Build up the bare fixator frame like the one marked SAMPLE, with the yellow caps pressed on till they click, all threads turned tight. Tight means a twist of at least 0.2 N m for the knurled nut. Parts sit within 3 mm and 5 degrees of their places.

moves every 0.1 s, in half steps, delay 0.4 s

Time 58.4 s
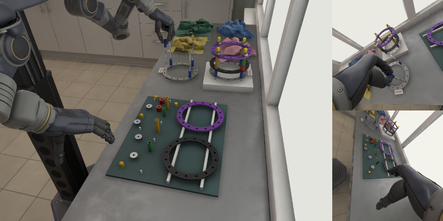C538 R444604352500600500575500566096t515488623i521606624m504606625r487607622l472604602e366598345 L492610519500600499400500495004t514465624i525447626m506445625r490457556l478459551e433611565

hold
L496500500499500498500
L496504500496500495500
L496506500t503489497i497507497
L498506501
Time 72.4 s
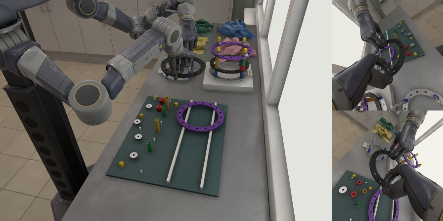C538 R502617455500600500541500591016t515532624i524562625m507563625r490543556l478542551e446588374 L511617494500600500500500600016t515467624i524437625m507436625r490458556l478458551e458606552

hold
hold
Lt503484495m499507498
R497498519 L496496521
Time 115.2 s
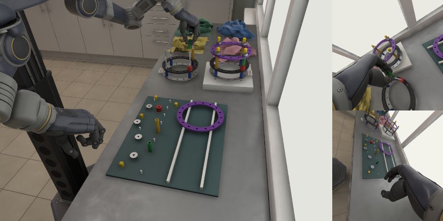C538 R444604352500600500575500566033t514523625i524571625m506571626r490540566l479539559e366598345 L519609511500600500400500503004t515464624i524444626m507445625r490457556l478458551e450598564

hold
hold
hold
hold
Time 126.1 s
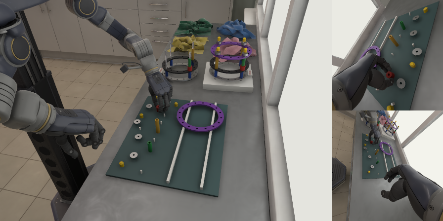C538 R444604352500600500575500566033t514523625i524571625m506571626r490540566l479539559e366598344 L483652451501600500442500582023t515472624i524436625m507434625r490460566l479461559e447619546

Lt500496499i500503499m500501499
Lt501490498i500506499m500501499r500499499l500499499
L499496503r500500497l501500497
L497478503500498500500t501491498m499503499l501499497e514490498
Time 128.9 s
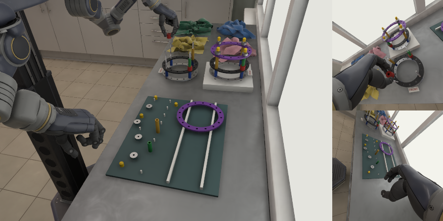C538 R444604352500600500575500566033t514523625i524571625m506571626r490540566l479539559e366598344 L496610540500600500400500496014t515468625i524440626m507440625r490457556l478458551e419607572

L497504499
hold
Lt502489496m500503499
L498498501
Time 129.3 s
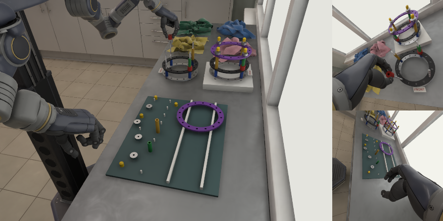C538 R444604352500600500575500566033t514523625i524571625m506571626r490540566l479539559e366598345 L497615546500600500401500486014t515468625i524440626m507440625r490457556l478458551e415610570

hold
L498500501498500501500
L498504501496498502500
L498508501
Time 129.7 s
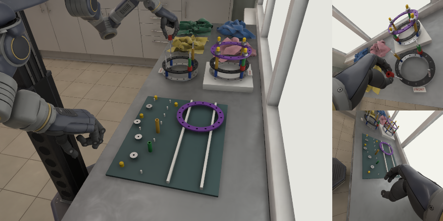C538 R444604352500600500575500566033t514523625i524571625m506571626r490540566l479539559e366598345 L497615546500600500401500486014t515468624i524440626m507440625r490457556l478458551e415611569

L498508501497500499500
L498506501
L498506501
L498508501
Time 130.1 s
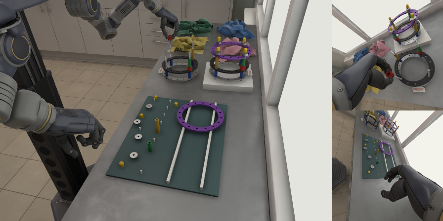C538 R444604352500600500575500566033t514523625i524571625m506571626r490540566l479539559e366598345 L497616546500600499401499485014t515468624i524440626m507440625r490457556l478458551e415611569

L498508501
L498508501
L498506501e494498502
L498504501e497496503
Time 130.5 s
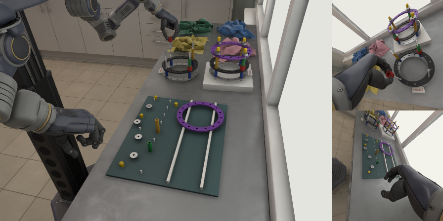C538 R444604352500600500575500566033t514523625i524571625m506571626r490540566l479539559e366598345 L497617546500600498401500485014t515468624i524440626m507440625r490457556l478458551e414613568

L498502501
hold
hold
hold
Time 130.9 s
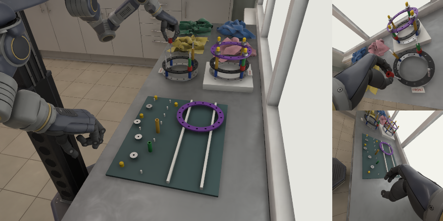C538 R444604352500600500575500566033t514523625i524571625m506571626r490540566l479539559e366598344 L497619546500600498401500485014t515468624i524440626m507440625r490457556l478458551e413613568

hold
hold
L497500499
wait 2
L498520501
L498540501496500500500t502489497i499509497e482540462
L499554503483500496500e478566429
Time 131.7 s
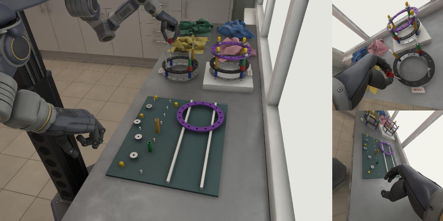C538 R444604352500600500575500566033t514523625i524571625m506571626r490540566l479539559e367598344 L497619546500600498401500485014t515468624i524440626m507440625r490457556l478458551e412613568

L498560505472500495500e477574410
L498556505470500495500e485560413
L497548503474500496500e493542427
L497540503484500498500e496528445
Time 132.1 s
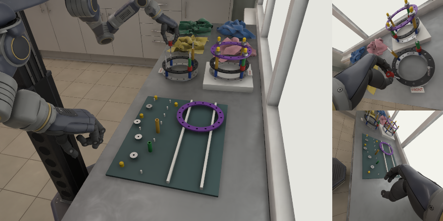C538 R444604352500600500575500566033t514523625i524571625m506571626r490540566l479539559e366598344 L497624546500600496401499485014t515468624i524440626m507440625r490457556l478458551e411617564

L498530501493500499500e500518463
L497514499e500508480
L497504499
L498500501
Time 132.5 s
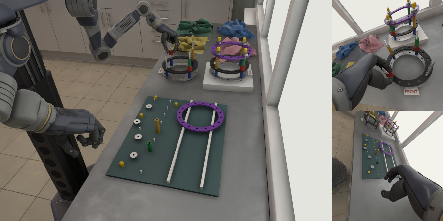C538 R444604352500600500575500566033t514523625i524571625m506571626r490540566l479539559e367598344 L497636546503597476401500485013t514468624i524441625m507440625r490457556l478458551e407630546

hold
Lt503492498i498506498m500502500
Lt501497499i499502499m500501500
Lt500501500i500499500m500499500e507504495
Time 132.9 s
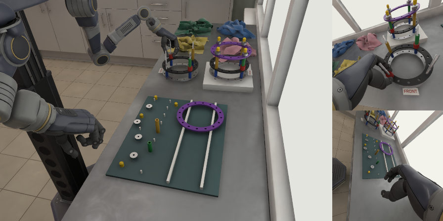C538 R444604352500600500575500566033t514523625i524571625m506571626r490540566l479539559e366598345 L497640546504596473401500485013t514468624i524441625m507440625r490457556l478458551e407633540

Lt499502500i500498500m500497500
Lt499503500i500497500m500496500
Lt500504500i500496500m500495500
Lt500508500i500490500m500492500r500502504l500502504
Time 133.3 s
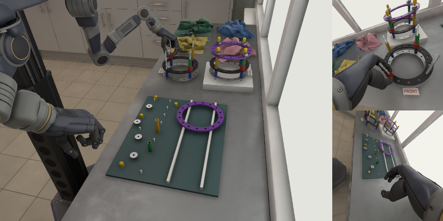C538 R444604352500600500575500566033t514523625i524571625m506571626r490540566l479539559e366598345 L497640546504596473401500485014t515469624i524440626m507440625r490457556l478458551e407633540

Lt500505500i500492500l500501503
Lt500503500r500502507l501502506
Lr500500504l500500503
L498498501r500500504l500500503
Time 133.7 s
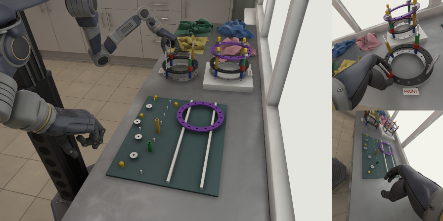C538 R444604352500600500575500566033t514523625i524571625m506571626r490540566l479539559e367598344 L497640546504596473401500485021t514472624i524437626m507436625r490457556l478458551e407634540

L498496501r500500502l500500502
L498494501r500500502e509500496
L498482501504500500500r500500502e516500497
L499468498510500502500l501500501e519494514
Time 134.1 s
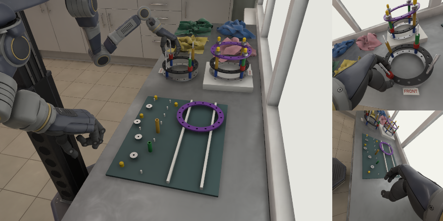C538 R444604352500600500575500566033t514523625i524571625m506571626r490540566l479539559e366598344 L497640546504596473401500485033t514477624i524429626m507429625r490459562l478460556e407633540

L499456498519500503500r500501501e519484533
L498446496526500504500e523476549
L498428496528500504500l500501501e537462567
L499414492525502502500
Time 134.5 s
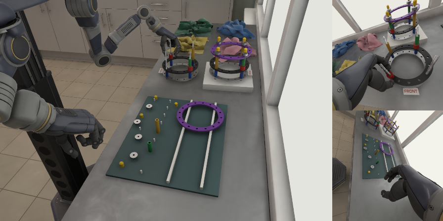C538 R444604352500600500575500566033t514523625i524571625m506571626r490540566l479539559e366598344 L497638546504597474401500486034t514477624i524429626m507429625r490459565l478460558e409634539

L497412477516502502500
L493422457505502502500
L489458429e548470521
L486496406500504500500e527480512
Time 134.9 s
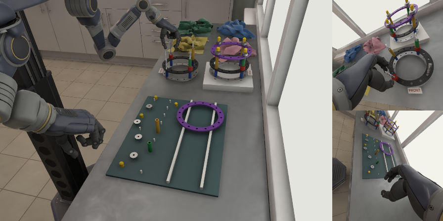C538 R444604352500600500575500566033t514523625i524571625m506571626r490540566l479539559e366598345 L497626546501600491401500485034t514477624i524429626m507429625r490460566l479460559e415628550

L484514396e521474519
L484516396e533460527
L486516395498502501500e552450526
L486518395498504501500e572442515
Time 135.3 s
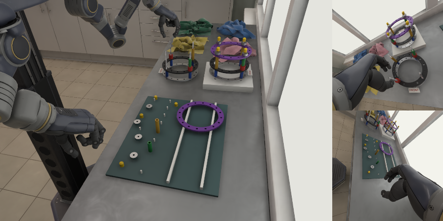C538 R444604352500600500575500566033t514523625i524571625m506571626r490540566l479539559e366598345 L496611536500600499401500487034t514477624i524429626m507429625r490460566l478461560e427618560

L486518395e590436501
L484516396497502499500e599432482
L484516396497502499500e605430462
L484516396498502501500e608428441
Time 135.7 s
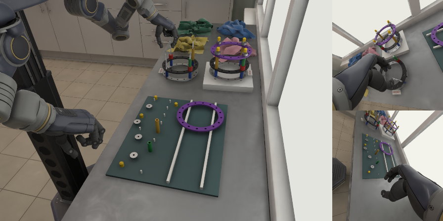C538 R444604352500600500575500566033t514523625i524571625m506571626r490540566l479539559e366598345 L493614513500600499401500489034t514477624i524429626m507429625r490460566l478461560e435610565

L484516396e602428424
L484516396500502500500e593428406
L484516396500504500500e578434397
L486514395e560454390
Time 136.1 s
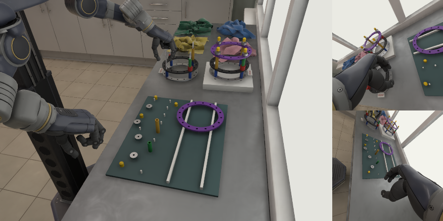C538 R444604352500600500575500566033t514523625i524571625m506571626r490540566l479539559e366598345 L490618490500600499400500491034t514477624i524429626m507429625r490460566l478461560e457595561

L486514395e541482383
L484516396498502501500e525502385
L482516397497504499500e512510391
L485516398e504510396
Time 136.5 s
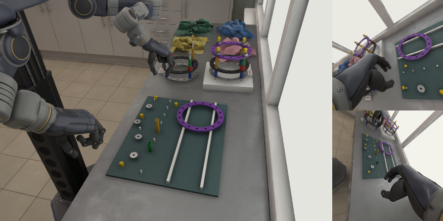C538 R444604352500600500575500566033t514523625i524571625m506571626r490540566l479539559e366598345 L487622467500600500400500493034t514477624i524429626m507429625r490460566l478461560e477579540

L485516398500504500500e496508398
L485516398e488506401
L485516398e482500401
L483516399499502498500e475500404
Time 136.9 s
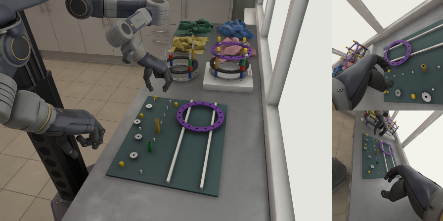C538 R444604352500600500575500566033t514523625i524571625m506571626r490540566l479539559e366598345 L484626443500600500400500494034t514477624i524429626m507429625r490460566l478461560e484578515

L485514402497504499500e469500411
L488514410
L489520429
L491530447500502500500
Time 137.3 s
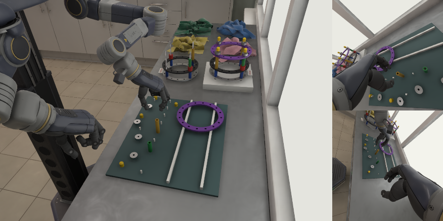C538 R444605352500600500575500566033t514523625i524571625m506571626r490540566l479539559e366598345 L481630420499600501400499496034t514477624i524429626m507429625r490460566l478461560e481579492

L495532474
L499528492
L500516500497502499500
hold
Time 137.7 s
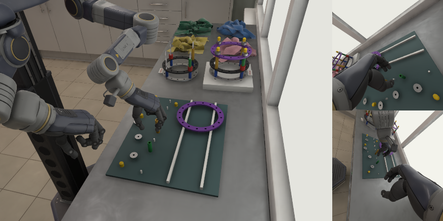C538 R444604352500600500575500566033t514523625i524571625m506571626r490540566l479539559e366598345 L478634399500600500400500498034t514477624i524429626m507429625r490460566l478461560e474579474

hold
hold
hold
hold
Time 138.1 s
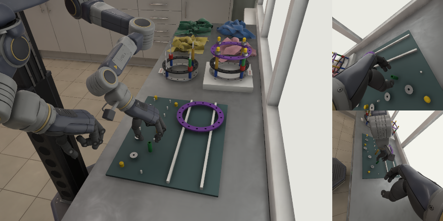C538 R444604352500600500575500566033t514523625i524571625m506571626r490540566l479539559e366598345 L477640395500600500400500499034t514477624i524429626m507429625r490460566l478461560e471582471

L498498505
hold
L500498504
hold
hold
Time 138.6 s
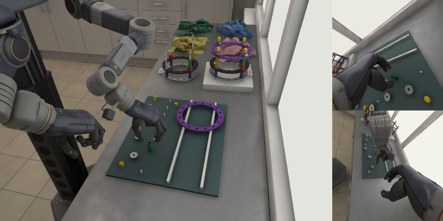C538 R444604352500600500575500566033t514523625i524571625m506571626r490540566l479539559e366598345 L477640395500600500400500499034t514477624i524429626m507429625r490460566l478461560e471582471

L497518503
L496538506e495512498
L496540506
L497528503
L497516503
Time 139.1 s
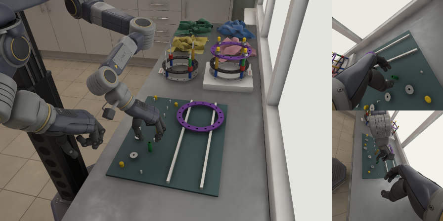C538 R444604352500600500575500566033t514523625i524571625m506571626r490540566l479539559e366598345 L477640395500600500400500499034t514477624i524429626m507429625r490460566l478461560e471582471

L499504503
hold
hold
Lt501496500i499505499m500503500
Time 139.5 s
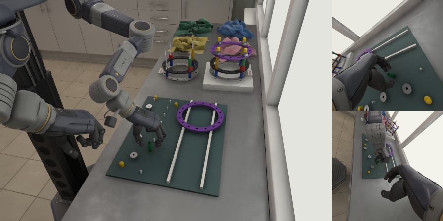C538 R444604352500600500575500566033t514523625i524571625m506571626r490540566l479539559e366598345 L477648396500600500400500499034t514477624i524429626m507429625r490460566l478461560e470585471

Li499506499m500504500
Lt500496500i500505500m500504500
Lt500496500i500503500m500504500
Li500503500m500504500
Lt500496500i500504500m500504500
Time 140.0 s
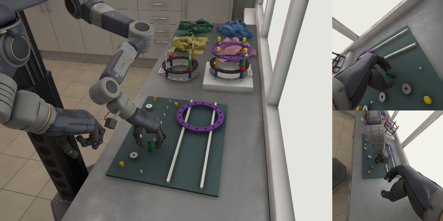C538 R444604352500600500575500566033t514523625i524571625m506571626r490540566l479539559e366598345 L477648396500600500400500499032t515477624i524430625m507430625r490460566l478461560e470586471

Lt500496500i500504500m500504500
Li500504500m500504500
Lt500496500i500504500m500504500
Lt500496500i500504500m500504500
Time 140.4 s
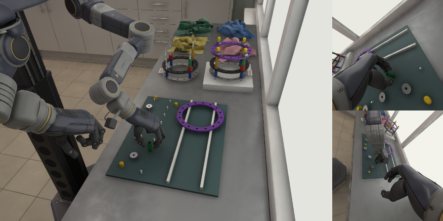C538 R444604352500600500575500566033t514523625i524571625m506571626r490540566l479539559e366598345 L477648396500600500400500499021t515471624i524435625m507435625r490460566l478461560e470586471

Lt500496500i500504500m500504500
Lt500496500i500505500m500505500
Lt500501500i500505500m499500500
Lt500496498i499501499m500501499
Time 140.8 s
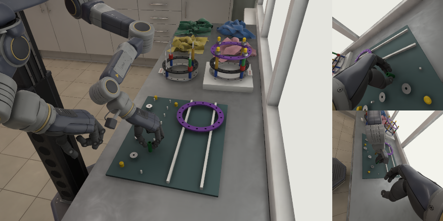C538 R444604352500600500575500566033t514523625i524571625m506571626r490540566l479539559e366598345 L477648396500600500400500499012t515467624i524440625m507440625r490460566l478461560e470586471

Lt501491497i499501498m500502498r500500498l501500498
Lt501488496i499502498m500504498r500500497
L499496503t501492498m500503499l501499497
L499478503t501494498r500500497
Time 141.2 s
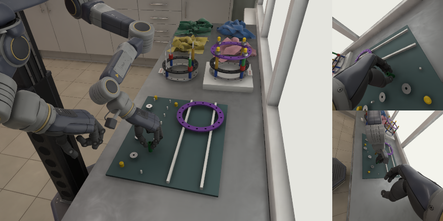C538 R444604352500600500575500566033t514523625i524571625m506571626r490540566l479539559e366598345 L477648396500600500400500499007t515466625i524444626m506443626r490460566l478461560e470586471

L500456504r500500497l501500497
L499434509500498500500m499504498r500500497l500500498
L500422520t501493498r500500497l500500498e517462510
L503432549500498500500r500499497l500500498e530464535
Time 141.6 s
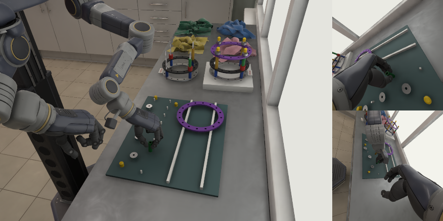C538 R444604352500600500575500566033t514523625i524571625m506571626r490540566l479539559e366598345 L477648396500600500400500499005t515463624i524443625m506443625r490460563l479461557e470586471

L508452579500498500500t501492498i499504499l500499498
L511468597500498500500t501491498i499505499m500504499r500499498l500499498
L513478603500496500500t501491497m500505498l500499498
L511484604i499506498r499499498e526496587
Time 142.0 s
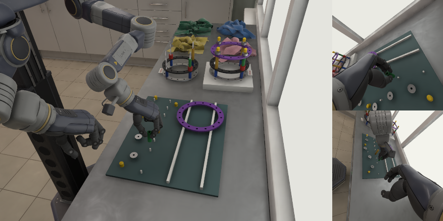C538 R444604352500600500575500566033t514523625i524571625m506571626r490540566l479539559e366598345 L477635398500600500400500498005t515464624i524443625m506443625r490460560l479460555e473580473

L511484602t501491497l500499499e521488591
L511482602502498499500e517470593
L511482602500496500500r500498499e513450597
L511484604501496502500e505444598
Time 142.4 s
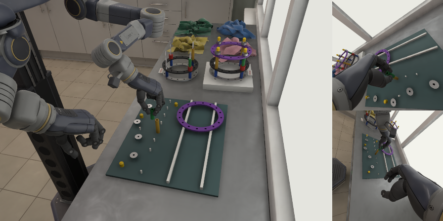C538 R444604352500600500575500566033t514523625i524571625m506571626r490540566l479539559e366598344 L480627417500600499400500496005t515463624i524443625m506444625r490459557l478459552e481578489

L511484604e494464603
L511482602503498501500e484480607
L512482601e473482611
L512484601500498500500e461486612
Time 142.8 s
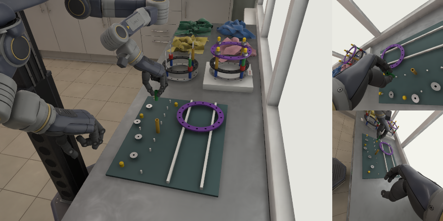C538 R444604352500600500575500566033t514523625i524571625m506571626r490540566l479539559e366598345 L483623439501600499400501495005t515463624i524444625m506444625r490458556l478458551e485572510

L511482602500496500500e451488614
L511482602e435488612
L512482601500498500500e419488612
L513484603e405490603
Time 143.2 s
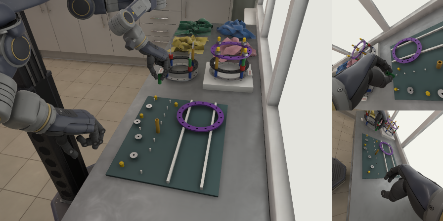C538 R444604352500600500575500566033t514523625i524571625m506571626r490540566l479539559e366598345 L486620461500600500400500493005t515463624i524444625m506444625r490457556l478458551e481565534

L511482604502496499500e397506596
L511482602
L511482602500498500500
L512482601500496500500
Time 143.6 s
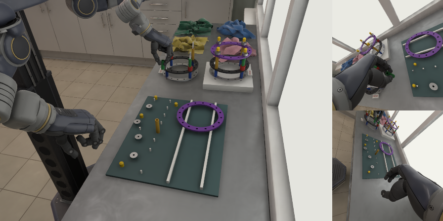C538 R444604352500600500575500566033t514523625i524571625m506571626r490540566l479539559e366598345 L489616483500600500400500491005t515463624i524444625m506444625r490457556l478458551e467563560

L512484601e385502542
L511484602500498500500e389498530
L511482602e398502520
L510482596500498500500e419504508
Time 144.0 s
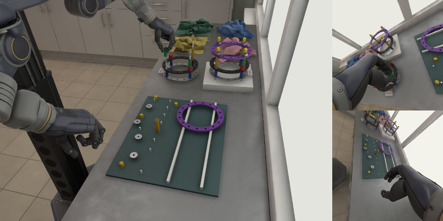C538 R444604352500600500575500566033t514523625i524571625m506571626r490540566l479539559e366598345 L492612506500600500401500490005t515463624i524444625m506444625r490457556l478458551e442564579

L510486589502496499500e438504502
L508498575e451510501
L504508557e463516500
L502518532500498500500e484514498
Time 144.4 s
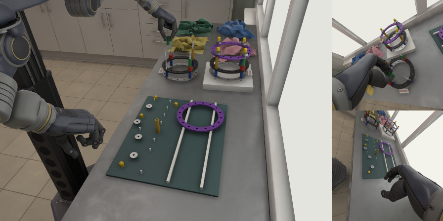C538 R444604352500600500575500566033t514523625i524571625m506571626r490540566l479539559e367598344 L495609528500600500401500488005t515463624i524444625m506444625r490457556l478458551e418565586

L501522513e495514498
L499514503e498508501
Le500506500
L497498499
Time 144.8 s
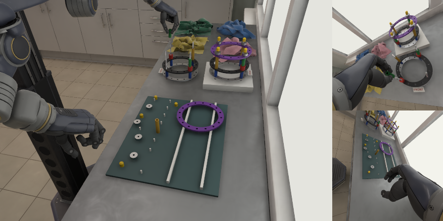C538 R444604352500600500575500566033t514523625i524571625m506571626r490540566l479539559e367598344 L497608544500600500401500486005t515463624i524444625m506444625r490457556l478458551e407567586

hold
hold
L497502499493500499500
L497508499488500498500
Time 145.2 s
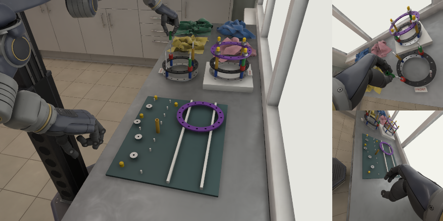C538 R444605352500600500575500566033t514523625i524571625m506571626r490540566l479539559e367598344 L497612546500600500401500485005t515463624i524444625m506444625r490457556l478458551e406569586

L498510501488500498500
L498508501493500499500
L498506501
L498506501i498506497
